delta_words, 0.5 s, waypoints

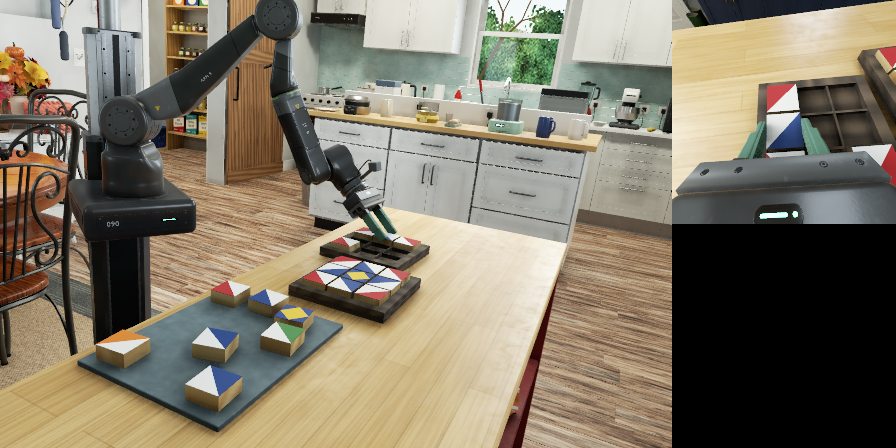R 155 379 1237, 62 68 -38, -52 0 -86, 49. Base. Camera 422, 2 28 96, 100 -8 0

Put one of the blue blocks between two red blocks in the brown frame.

R down 1 tipaway 0 open 15 B500500500
